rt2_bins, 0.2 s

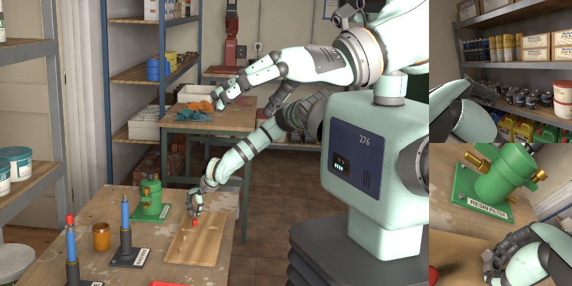R 231 -632 24, 0 0 -100, 43 -90 0, 15, tips 13 25 104, 20 53 105, 6 53 105. L 464 305 610, 53 -52 -68, -83 -47 -29, 81, tips 13 10 103, 18 -89 104, 3 -89 105. Base. Camera 676 786 719, -32 -90 -29, -94 33 3

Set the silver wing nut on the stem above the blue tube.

0 129 129 137 128 128 130 254 128 128 128 128 128 128 128 128 128 128 128 128 128 128 128 0 128 128 128 128 128 128 128 128 128 128 128 128
